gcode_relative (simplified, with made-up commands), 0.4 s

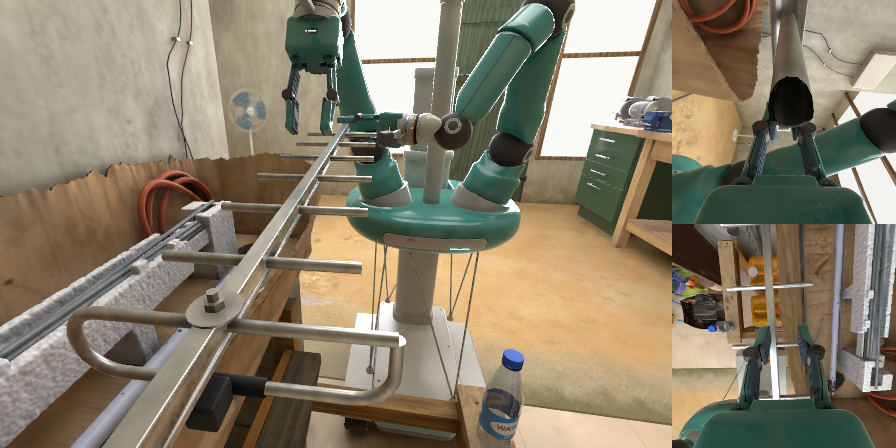R 588 -237 1086, 42 -1 -91, 2 -100 2, 35. L 284 -233 1054, -23 -97 2, 6 0 100, 18. Camera 1027 -123 1117, -91 -16 -37, -17 98 -1

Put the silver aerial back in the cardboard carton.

T1 G91 G1 X-0.1 Y17.3 Z0.6 A-0.1 B-1.0 C0.7 S34.5
T2 G91 G1 X0.0 Y0.0 Z0.0 A0.0 B0.0 C0.0 S0.4
